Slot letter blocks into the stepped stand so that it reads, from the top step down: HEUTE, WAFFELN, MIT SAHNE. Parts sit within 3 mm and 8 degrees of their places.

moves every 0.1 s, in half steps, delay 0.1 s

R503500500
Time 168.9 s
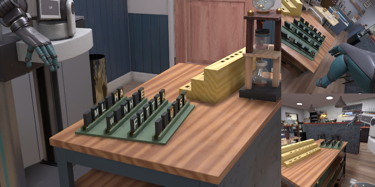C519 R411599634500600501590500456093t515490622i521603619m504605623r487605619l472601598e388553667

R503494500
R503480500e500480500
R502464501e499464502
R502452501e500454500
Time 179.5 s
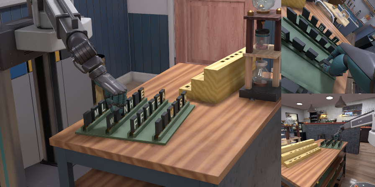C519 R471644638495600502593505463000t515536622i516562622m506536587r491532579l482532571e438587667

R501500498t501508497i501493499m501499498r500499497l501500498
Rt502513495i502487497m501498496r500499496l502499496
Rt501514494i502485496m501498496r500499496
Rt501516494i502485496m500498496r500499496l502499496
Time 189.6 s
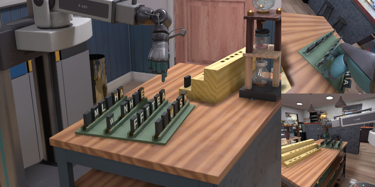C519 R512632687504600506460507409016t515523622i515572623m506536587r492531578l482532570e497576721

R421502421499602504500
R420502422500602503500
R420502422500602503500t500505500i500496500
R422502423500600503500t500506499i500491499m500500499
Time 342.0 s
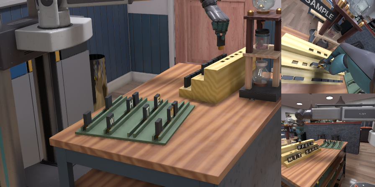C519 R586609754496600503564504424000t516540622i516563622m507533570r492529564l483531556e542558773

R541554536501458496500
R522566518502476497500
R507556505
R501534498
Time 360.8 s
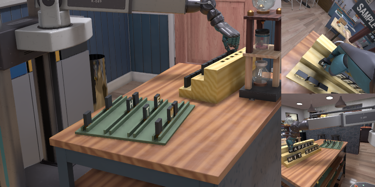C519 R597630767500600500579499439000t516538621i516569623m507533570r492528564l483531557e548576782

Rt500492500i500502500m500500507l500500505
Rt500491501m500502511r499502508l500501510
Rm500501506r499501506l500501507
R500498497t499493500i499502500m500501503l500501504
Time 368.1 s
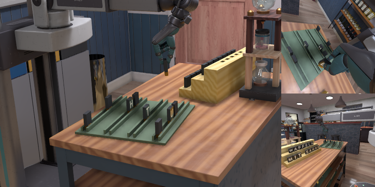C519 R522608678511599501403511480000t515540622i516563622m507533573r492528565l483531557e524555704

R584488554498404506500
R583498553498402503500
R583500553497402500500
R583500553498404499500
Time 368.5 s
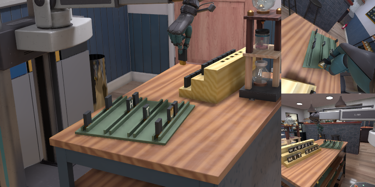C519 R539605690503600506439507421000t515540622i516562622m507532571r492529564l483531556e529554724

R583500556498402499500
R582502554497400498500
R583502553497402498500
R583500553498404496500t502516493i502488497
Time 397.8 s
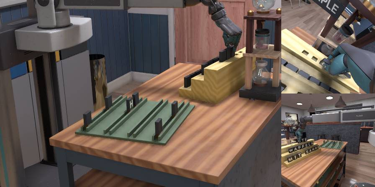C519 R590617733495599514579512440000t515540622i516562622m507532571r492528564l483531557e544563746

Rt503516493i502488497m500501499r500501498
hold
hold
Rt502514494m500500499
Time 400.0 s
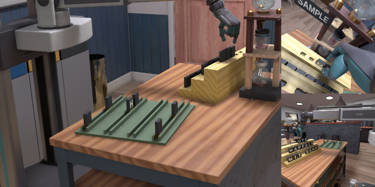C519 R585607730495599513580512441016t515523622i515572623m506536586r492531577l482531569e539555743

R403500450500494500500
R390500441500492500500l500501502
R385500437500492500500
R383500438500492500500l500501501
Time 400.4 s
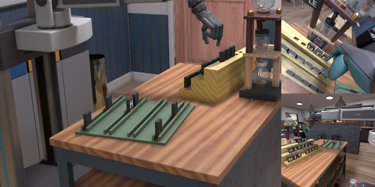C519 R563607718495599513583511445016t515523622i515572623m506537587r492531578l482532570e517555733

R383500438500492500500
R383500438502492501500
R384500439502492501500
R381502436499492502500
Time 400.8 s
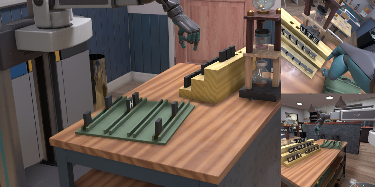C519 R537607705495599514586511451016t515523622i515572623m506537587r492531578l482532570e493555722

R383502438499492502500
R383500438499492502500
R384502436499492502500
R383504438500492500500t500501500
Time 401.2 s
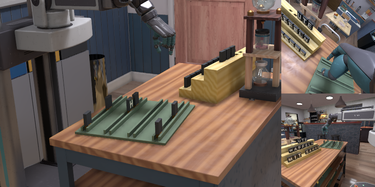C519 R512607691494599512589511456016t515523622i515572623m506537587r492531578l482532570e471556712

R390520441502492501500t500504500i500496500
R401542446500492503500
R425570457t500509498i501491499m500499498r500500497l501500498
R447594471499496502500t500502500i500498500m500500501r500500499l501500500
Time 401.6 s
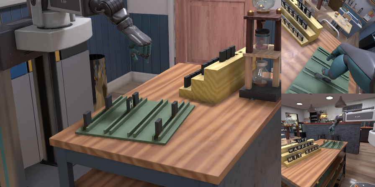C519 R491616680494599513591511460009t515528622i515567623m506536586r492531578l482532570e453563703

R473598483m500500501l500500501
R489590492
R498566496
R501538498t500499500
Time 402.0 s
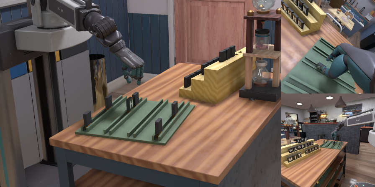C519 R487634678494599513592511462009t515528622i515567623m506536587r492531578l482532570e450577700

R503514500
R502504501
hold
hold
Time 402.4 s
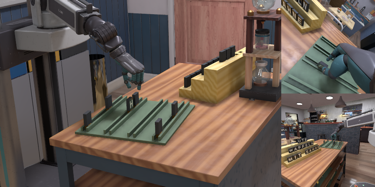C519 R487636678494599512592511461009t515527622i515567623m506536587r492531578l481532570e450579700

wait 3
R503502500
hold
R503500500
hold
hold
R501508498
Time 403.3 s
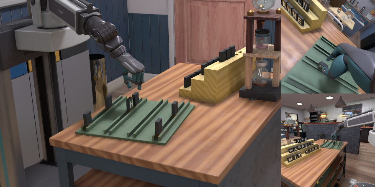C519 R487636678493599512592511461009t515527622i515567623m506536587r492531578l481532570e451579701

R502518497t500502500i500497500
R502528497t500505500i501494499
R501536498
R501532498t500505500
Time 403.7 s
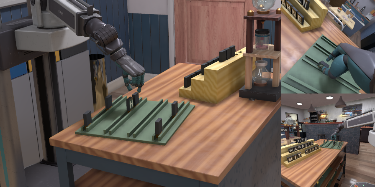C519 R487641678493599512592511462004t515530622i516563622m506536587r492531578l481532570e451583700

R501522498t500504500i500502500
R501510498t500504500
Rt500504500i499503501
Rt500504500i499503501
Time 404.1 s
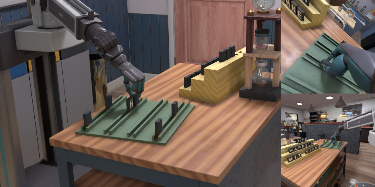C519 R487644678494599512592511461000t515535622i516564622m506536587r492531578l481532570e451586700

Rt500504500i500501500
Rt500504500i501497500
Rt500504500
Rt500499500i500501500
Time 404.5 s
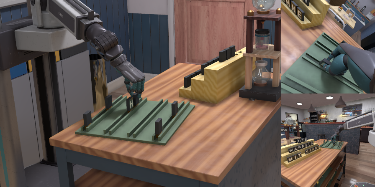C519 R487644678494599512592511461000t515539622i516565623m506536587r492531578l481532570e451585700

Rt500505497i500498499m500499499l501500500
Rt501511495i501492498m500498496r500499496l501499497
Rt502517493i502485496l502499496
Rt501516494i502486497m500498496r500499496
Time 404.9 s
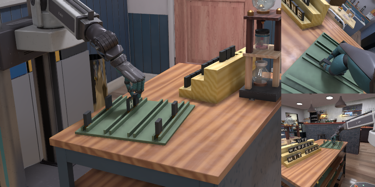C519 R487645678493599512592511461000t516540621i516564622m506536586r492531576l482532569e451586700

Rm500498496r500499496l502500496
Rm501498496r500499496l502500496
R503496500m501498496r500499496l501499496
R503490500m500498496r500499496l501499496
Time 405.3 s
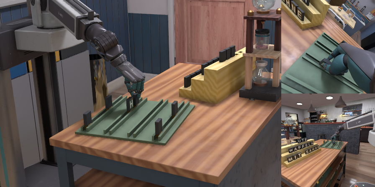C519 R487644678494599512592511461000t516540622i516563622m506535583r492529572l483531563e451585700

R501470498
R502446501m500499496r500499496l501500497
R511416505
R525394513500502500500m501499496r500500496
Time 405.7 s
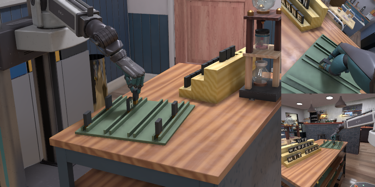C519 R487636678494599512592511461000t515541622i516563622m506534581r492528568l484530559e451576701

R549378527500504500500m500499496l500501499
R573374542501504498500
R596382555501506498500m500499496r499500497l500501499
R612398563500508497500m501499496
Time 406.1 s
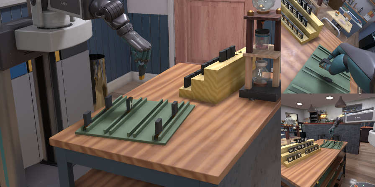C519 R499610685494599512591510459000t515541622i516564622m506534578r492528566l483531557e462556708

R623428569500508497500
R624454570501508496500t502514494m500499496
R623478569501508496500
R623492569501508496500m500499496
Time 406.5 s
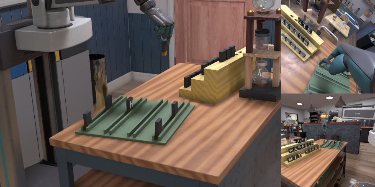C519 R524596700496599511588509453000t515541622i516564622m507533573r492528564l483531556e483547721

R624500567500506497500
R624500567500506497500
R623502569498508496500
R620502566498508496500
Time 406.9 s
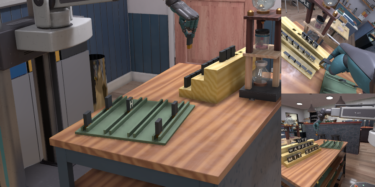C519 R550595714498599511586507449000t515541622i516564622m507533571r492528564l483531556e506546733

R621500568501508496500
R621500568501508496500
R620500566500508497500
R613502565500506497500
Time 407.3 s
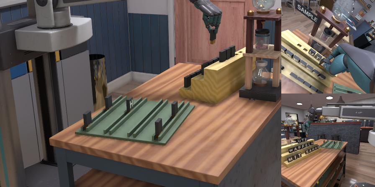C519 R576596729500600510582505443000t515541622i516564622m507532571r492528564l483531556e529547746

R595516552500506497500
R576534541500506497500
R548554526
R527566514
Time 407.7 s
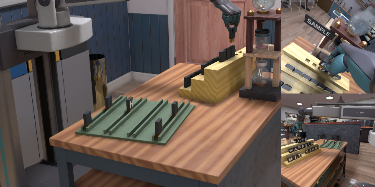C519 R595601741502600509580504440000t515541622i516564622m507533571r492528564l483531556e545552755

R510556502
R501532498
R498512496
hold
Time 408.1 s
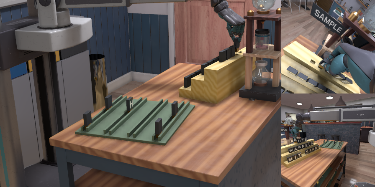C519 R597611742502600509580504440000t515541622i516564622m507533571r492528564l483531556e546559756

R500500497
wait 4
R498498496
hold
hold
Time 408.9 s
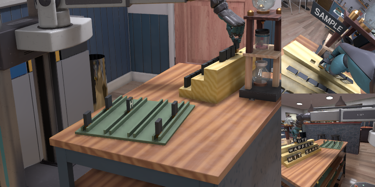C519 R597611742502600509580504440000t515541622i516564622m507533571r492528564l483531556e546559755

hold
R500500497500504500500
R502502497500508500500
R502506497498508499500
R501510498
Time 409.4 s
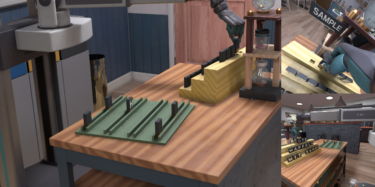C519 R597611741503600509578503437000t515541622i516564622m507533571r492528564l483531556e547560756

R500510500500502500500
R501512498
R500512497
R500512497
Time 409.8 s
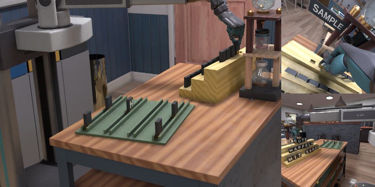C519 R597613741503600508577503436000t515541622i516564622m507533571r492528564l483531556e547562757

R498510499t503513495m500500499
R500510497
R500510497
R500510497
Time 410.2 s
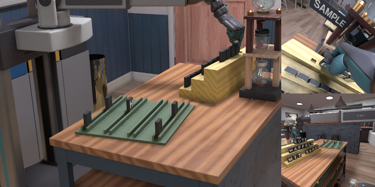C519 R597616741503600508577503436000t516541622i516564622m507533570r492528564l483531556e547564757

R500512497
R501510498
R501498498
hold
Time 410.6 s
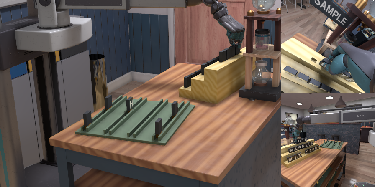C519 R597617741503600508577503436000t516541622i516564622m507533570r492528564l483531556e547565757

hold
hold
hold
hold
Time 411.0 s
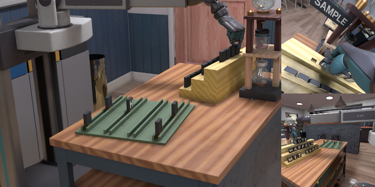C519 R597617741503600508577503436000t516541622i516564622m507533570r492528564l483531556e547565757

Rt501508497i501491498
Rt500501500i500499500r500500499
Rt500499500i500501500r501500500
Rr499500500
Rt500499499i500501500r499500500
hold
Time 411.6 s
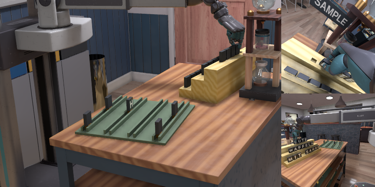C519 R597617741503600508577503436000t516539622i516565623m507533570r492528565l483531557e547565757

Rt500496500i500504500
Rr500500499
Rt500495500m500500503r500500503l500500502
Rt500493500m500499507r500500505l500499506
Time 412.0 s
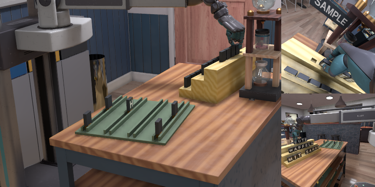C519 R597617741503600508577503436001t516535622i516569623m507533570r492528566l483531557e547565757

Ri499500500m500502508r500502509l500500506
Rt499496500i499499500m500501506l500501509
R500496497i499498500m500501504
R500490497i500497500m499503505r500501504l500501507
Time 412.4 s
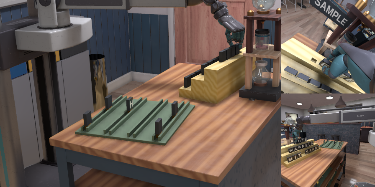C519 R597616741503600508577503436006t515529622i515568623m507533579r492530575l483531566e547565757

R499476494t500497500i500501500m499503505l500500504
R493452493500506500500t500494500i500505500m499502504l500501502
R480442483500514500500m500501505l500501502
R459452471500528500500m500500502r500501500
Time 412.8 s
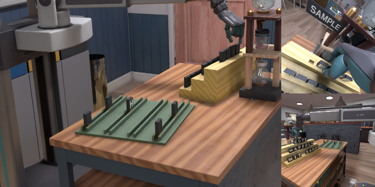C519 R595608740503600508573503432014t515525622i515571623m506536585r492531578l482532569e546557756

R438468457502544501500m500500502
R415486443500558503500
R399496432499570504500
R391500426499578504500
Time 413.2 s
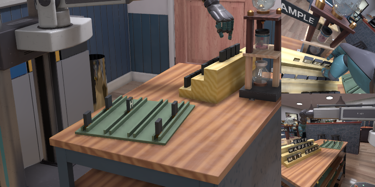C519 R579604729505600507541504409016t515523622i515572623m506536587r492532578l482532570e536554754

R389500425500578503500
R387502424499580504500
R387502424499580504500
R389502425501580506500
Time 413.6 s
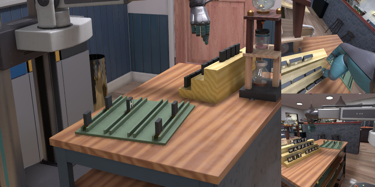C519 R555604713507600503485504401016t515523622i515572623m506536587r492532578l482532570e528553746

R387502424502580504500
R387502424502580504500
R389502425502578504500
R387502424502580504500
